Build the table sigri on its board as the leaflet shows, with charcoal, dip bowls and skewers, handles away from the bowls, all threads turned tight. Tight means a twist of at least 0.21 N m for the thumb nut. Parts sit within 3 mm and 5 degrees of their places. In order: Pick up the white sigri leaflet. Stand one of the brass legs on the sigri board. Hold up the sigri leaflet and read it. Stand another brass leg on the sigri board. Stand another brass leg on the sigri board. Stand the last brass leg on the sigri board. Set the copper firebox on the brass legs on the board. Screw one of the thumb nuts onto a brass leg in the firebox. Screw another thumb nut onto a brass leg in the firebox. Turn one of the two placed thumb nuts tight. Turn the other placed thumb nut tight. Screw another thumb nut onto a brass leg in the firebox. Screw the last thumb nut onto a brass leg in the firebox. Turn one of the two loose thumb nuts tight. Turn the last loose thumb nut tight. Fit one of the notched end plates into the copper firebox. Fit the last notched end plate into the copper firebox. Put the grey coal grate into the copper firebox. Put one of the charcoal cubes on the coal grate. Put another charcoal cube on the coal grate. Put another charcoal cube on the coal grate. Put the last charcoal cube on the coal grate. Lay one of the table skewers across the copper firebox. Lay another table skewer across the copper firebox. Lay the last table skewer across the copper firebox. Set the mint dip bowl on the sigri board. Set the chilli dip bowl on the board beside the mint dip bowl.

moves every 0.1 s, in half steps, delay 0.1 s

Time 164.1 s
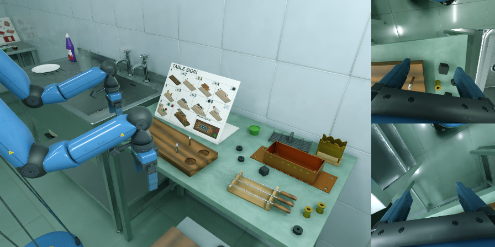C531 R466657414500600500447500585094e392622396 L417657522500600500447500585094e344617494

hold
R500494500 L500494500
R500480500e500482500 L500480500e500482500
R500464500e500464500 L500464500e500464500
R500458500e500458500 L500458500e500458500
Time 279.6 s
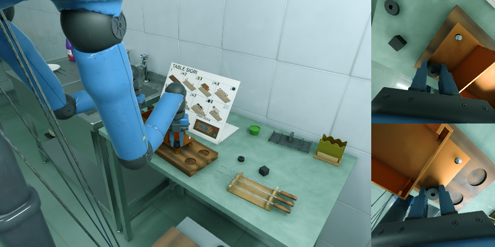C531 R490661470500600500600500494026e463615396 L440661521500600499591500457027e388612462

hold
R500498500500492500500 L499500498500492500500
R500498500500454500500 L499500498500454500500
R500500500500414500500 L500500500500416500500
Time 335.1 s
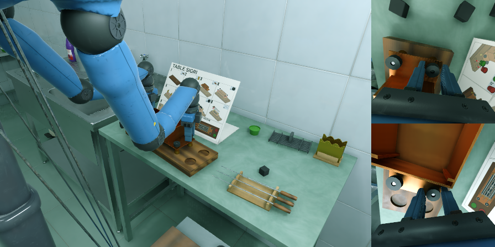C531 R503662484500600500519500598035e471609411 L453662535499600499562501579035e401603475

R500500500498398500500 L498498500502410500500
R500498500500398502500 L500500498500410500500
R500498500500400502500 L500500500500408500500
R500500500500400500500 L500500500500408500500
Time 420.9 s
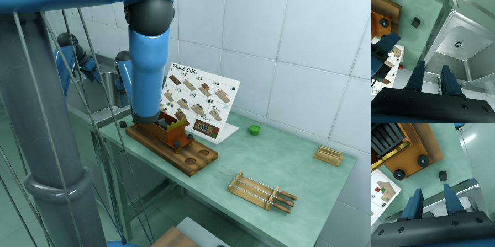C531 R429646531492598518411501454045e465610449 L394616537519586548409497540036e376617448

R447576522500492502500 L427482528510452492500
R472578514 L459490517507472496500
R491568504 L486496505
R500540498 L498500500500498502500
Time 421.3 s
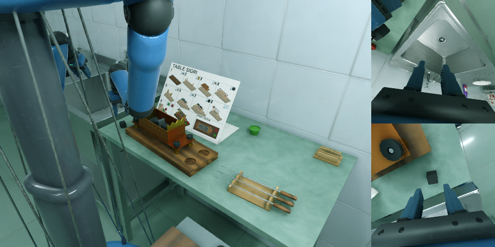C531 R419662536491598517414500450045e460607454 L381613542508582557401501513036e376617447

R502514499
hold
R502500500
L500500500
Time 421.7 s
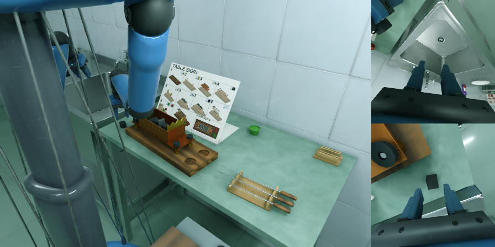C531 R419666535490598517414500450045e460607453 L381613542507582557401500512036e376617447

hold
R500502500
R500520500
R500540502
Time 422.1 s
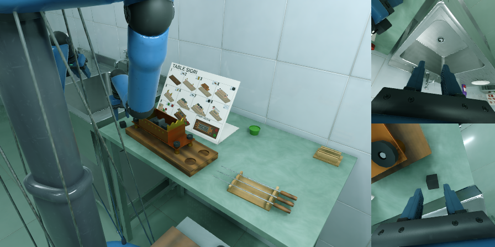C531 R419666536490598517413500450045e460607453 L381613542507582557401500512036e376617447

R500546502
R500540502500498500478
R500524500
R500508500502500500500
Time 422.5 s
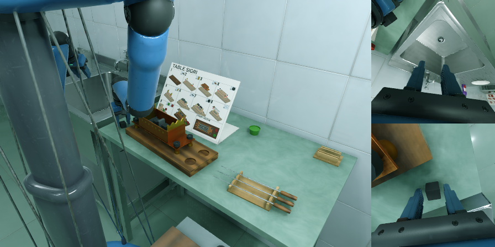C531 R419676536490598517414500449045e459606455 L381613542507582557401500512036e376617447

hold
hold
hold
hold
R500470500
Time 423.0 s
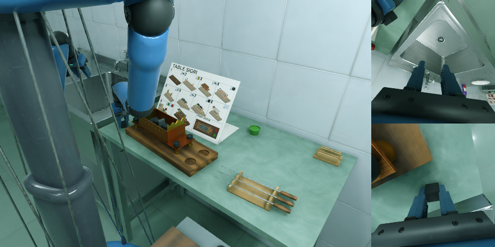C531 R419676536490598517414500449027e460606454 L381613542507582557401500512036e376617447

R500436498
R510414494504502499500
R522406487509502496500
R532406479515504496500
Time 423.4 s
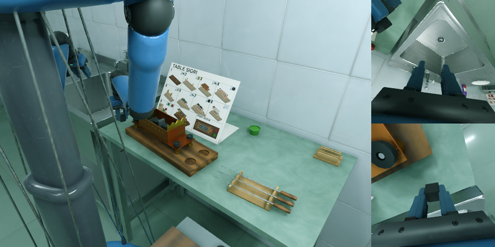C531 R420664535490598519414501450027e461608452 L381613542507582557401500512036e376617447

R542410473520506495500
R548414471522506493500
R555418470522506493500
R559424467516502494500
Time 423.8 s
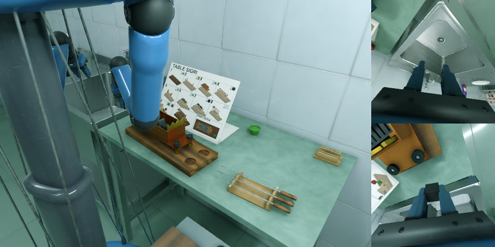C531 R429644530495594534412512454027e466612442 L381613542507582557401500512036e376617447

R566432465505498495500
R577454463488488497500
R584482461475476500500
R581516464470468503500
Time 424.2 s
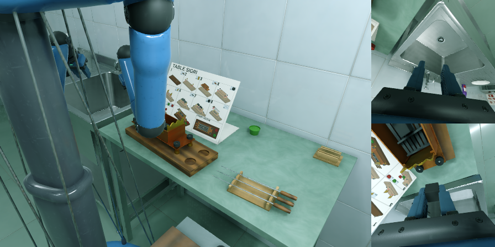C531 R444629522496593537414516451027e471615435 L381613542507582557401500512036e376617447

R570546468472466505500
R549574477480474505500
R525590490489486502500
R508586494
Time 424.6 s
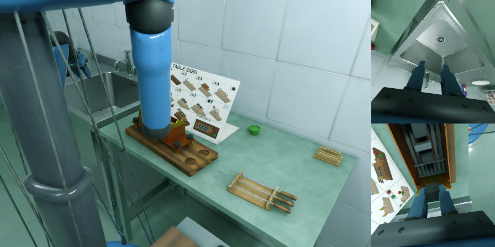C531 R458639515486598517427501431027e476615434 L381613542507582557401500512036e376617447

R500570498
R500540500500500500500
hold
R500500500
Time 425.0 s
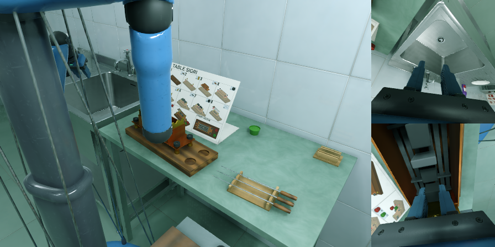C531 R459654515486598514429500430027e477616429 L381613542507582557401500512036e376617447

hold
hold
hold
R500506500
R500512500
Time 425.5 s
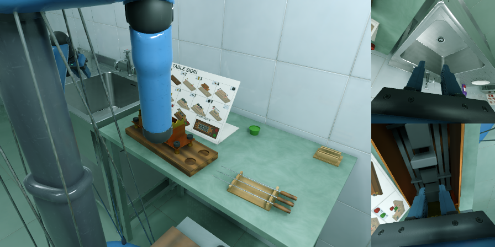C531 R459654515486598514429500430027e477616429 L381613542507582557401500512036e376617447

R502516500
R502514500500502500510
R500508500500502500509
hold
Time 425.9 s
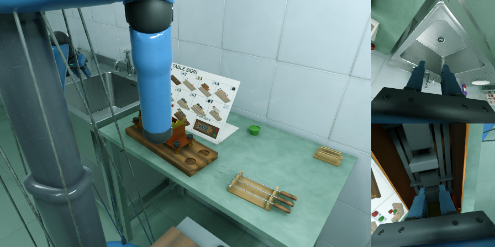C531 R460657515486598514429500430027e477616429 L381613542507582557401500512036e376617447

hold
hold
hold
R500472500
R503446495500500500503
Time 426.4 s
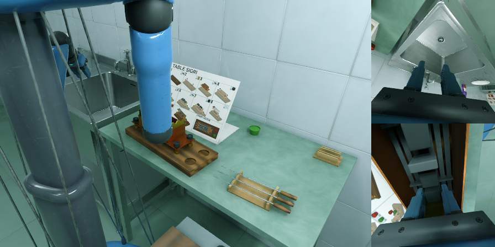C531 R460657515486598514428500430036e477616429 L381613542507582557401500512036e376617447

R522444477
R543454457500500500508
R558468440
R563484435
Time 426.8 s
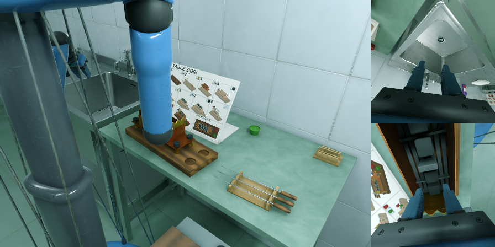C531 R464646510486598515428500430044e477616426 L381613542507582557401500512036e376617447

R553504445
R539518460
R520514478
R506504493500500500503
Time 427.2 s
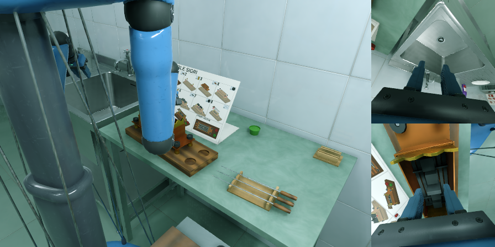C531 R476646498486598515428500430044e478617415 L381613542507582557401500512036e376617447

hold
hold
hold
hold
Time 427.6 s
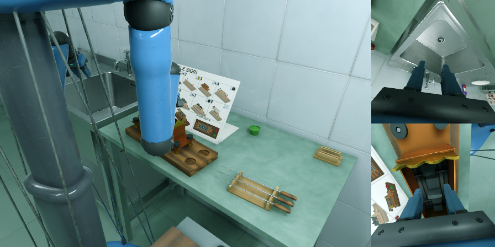C531 R477646497486598515428500430047e478617414 L381613542507582557401500512036e376617447

hold
hold
hold
R500522500
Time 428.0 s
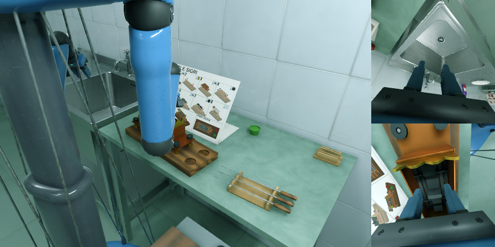C531 R477646497486598515428500430047e478617414 L381613542507582557401500512036e376617447

R500544500500502500500
R500548500
R500542500
R500526500
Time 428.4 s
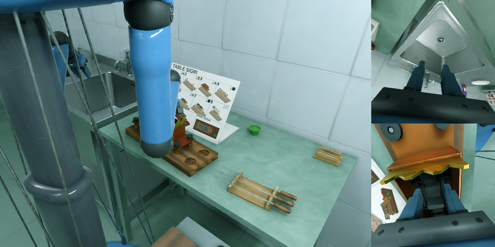C531 R477655497486598515428500431047e478617412 L381613542507582557401500512036e376617447

hold
hold
R500498500500500500476
hold
R500500500
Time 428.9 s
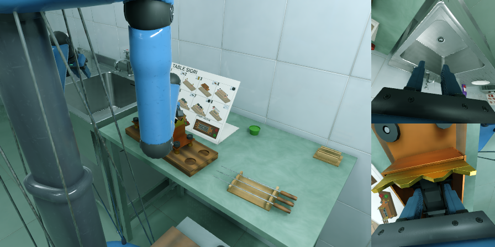C531 R477657497486598515428500431047e478617411 L381613542507582557401500512036e376617447

hold
hold
hold
hold
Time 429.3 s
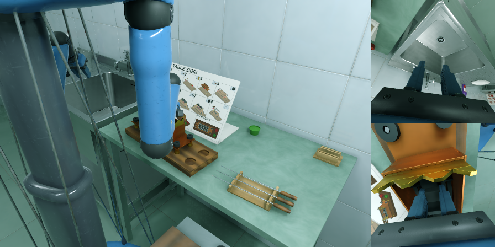C531 R477657497486598515428500431027e478617411 L381613542507582557401500512036e376617447

hold
R500498500500500500495
R500496500
R500496502500498500500
R497498503
R498502501500498500500
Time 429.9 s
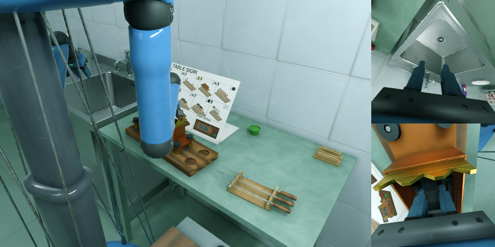C531 R477657498486598515428500430027e478617411 L381613542507582557401500512036e376617447

R500504500
hold
R500500500500500500510
R500500500500500500509
hold
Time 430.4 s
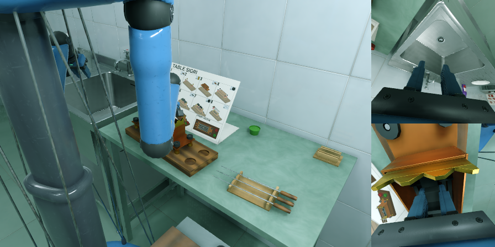C531 R476657498486598515429500430027e478617412 L381613542507582557401500512036e376617447

hold
hold
hold
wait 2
R500468500
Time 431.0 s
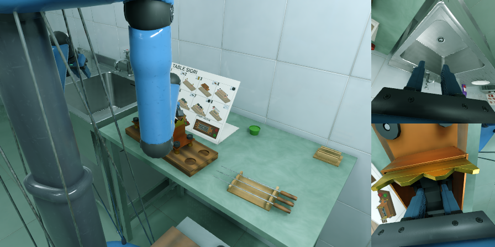C531 R476657498486598514429500430036e478617412 L381613542507582557401500512036e376617447

R500436498
R510420494500508498500
R522418487502518499500
R542440471505536497500
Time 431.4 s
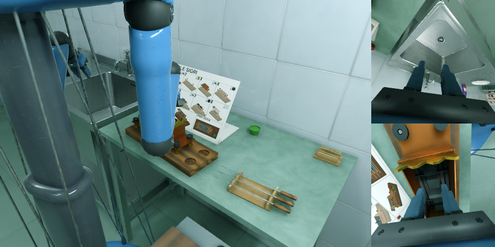C531 R478643497487598516426501433036e478617414 L381613542507582557401500512036e376617447

R562468456506554493497
R575488444508564492500
R582496442509568490500
R583500440507568489500
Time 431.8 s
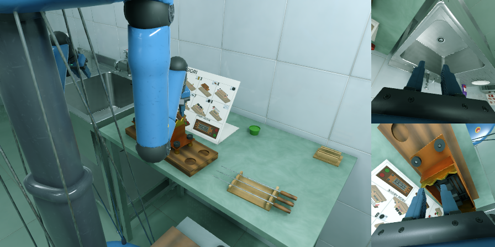C531 R492637487500597524405508469033e476616405 L381613542507582557401500512036e376617447

R583500440505568487497
R583500440501570486500
R583500440501570486500
R584502436499570485500
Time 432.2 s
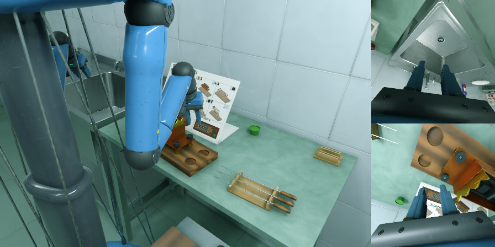C531 R510636474521595522404516521030e469614395 L381613542507582557401500512036e376617447

R582500434499568487497
R580500433497568487500
R580500433495570486500
R578500433493570486500
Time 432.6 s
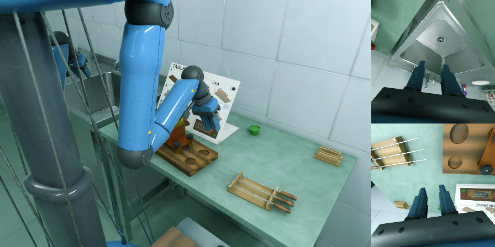C531 R528636459537593505429525566027e464613395 L381613542507582557401500512036e376617447

R577500430493570488497
R573504427492568492500
R571508421493566496500
R564516415496564501500
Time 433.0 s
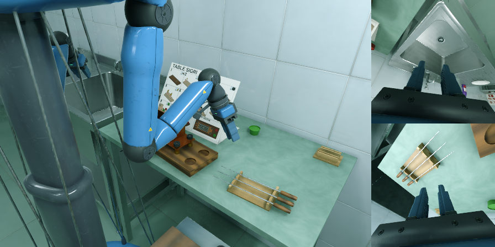C531 R545637443540590480474532591024e466615405 L381613542507582557401500512036e376617447

R557524411501558504500
R547530410506550508500
R538536411512544509500
R536540412516540510500
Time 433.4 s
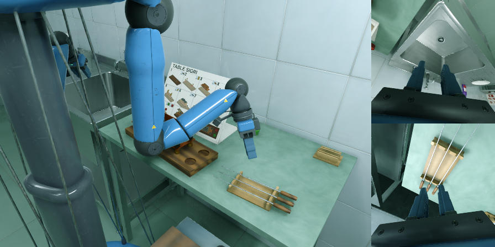C531 R556643424524592469512528595024e472617413 L381613542507582557401500512036e376617447

R538538412518538509500
R549532419522540503500
R559528426525542498500
R570532443524540494500
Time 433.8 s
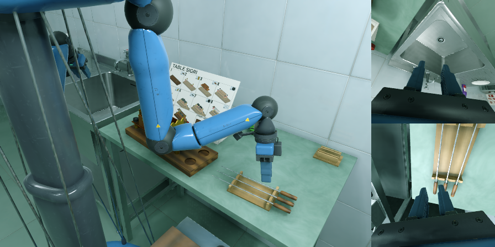C531 R566651406511597480540514591024e481617416 L381613542507582557401500512036e376617447

R569542461521536489500
R546556480513522491500
R516562494
R502540500500502498500
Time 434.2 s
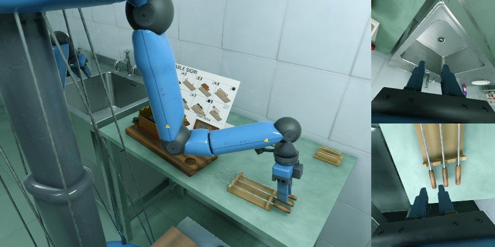C531 R578661398513599490559500581024e492616414 L381613542507582557401500512036e376617447

R500514502
hold
hold
hold
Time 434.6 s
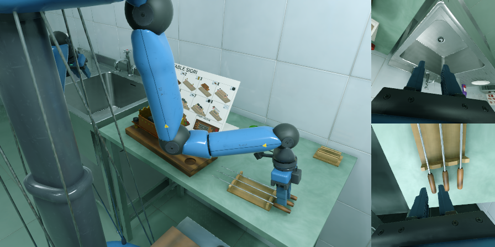C531 R578665398514599490559500581024e491616414 L381613542507582557401500512036e376617447

R501522496
R501542496
R500548498
R502542499500500500476
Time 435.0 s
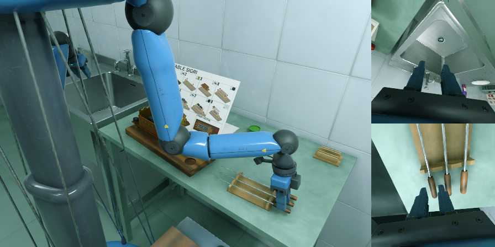C531 R578671398513599490559500581024e491616414 L381613542507582557401500512036e376617447

R500526500
R500508500
R500502500
hold
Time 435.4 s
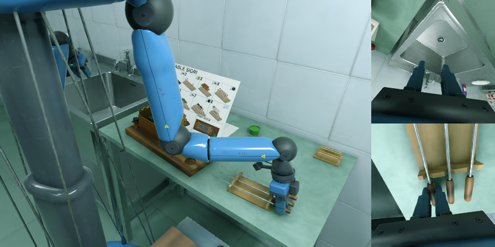C531 R578676398513599490559500581013e491616414 L381613542507582557401500512036e376617447

hold
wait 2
R497470503500498500500
R492440515499492498500
R479438542499480498500
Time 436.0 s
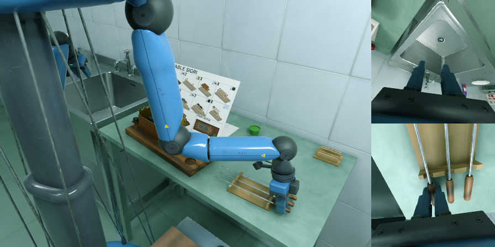C531 R578673398514599490559500581013e491616414 L381613542507582557401500512036e376617447

R464448572497466497500
R457454584497460495500
R456456588497458495500
R457458590497458495500
